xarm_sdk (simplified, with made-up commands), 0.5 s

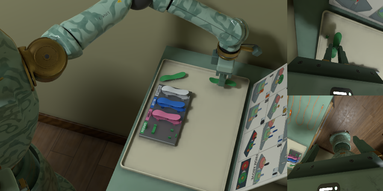R 449 17 277, 0 0 -100, 0 -100 0, 110. L 219 752 45, 1 -1 -100, 74 -68 1, 18. Base. Camera 881 111 1096, -54 29 -79, 48 88 0
right.set_servo_cartesian([448.9, 17.3, 276.9, 179.9, 0.1, 0.0])
right.set_gripper_position(850)
left.set_servo_cartesian([218.9, 751.9, 44.6, 179.3, -0.2, 47.5])
left.set_gripper_position(142)
base.move(0.0, 0.0, 0.0)

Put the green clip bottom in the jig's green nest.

right.set_servo_cartesian([449.0, 17.0, 276.9, 180.0, 0.0, 0.0])
left.set_servo_cartesian([245.8, 644.6, 71.7, 179.0, 0.9, 46.0])
left.set_gripper_position(112)
